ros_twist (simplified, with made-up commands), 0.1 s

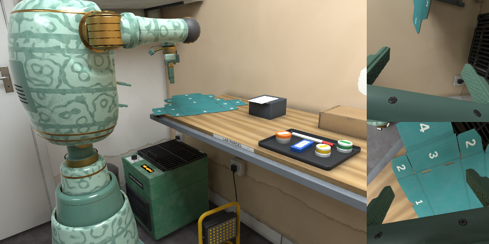R 488 8 178, 0 -1 -100, 58 82 -1, 110. L 421 338 65, 90 -35 -27, -24 12 -96, 110. Base. Camera -337 -1040 396, 61 73 -31, 75 -66 -5

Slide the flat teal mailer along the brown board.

right_twist: {linear: {x: 0.000, y: 0.000, z: 0.000}, angular: {x: 0.00, y: 0.00, z: 0.00}}
right_gripper: {position: 0.110}
left_twist: {linear: {x: 0.018, y: -0.201, z: 0.056}, angular: {x: -0.26, y: -0.31, z: -0.44}}
left_gripper: {position: 0.110}
cmd_vel: {linear: {x: 0.000, y: 0.000}, angular: {z: 0.00}}
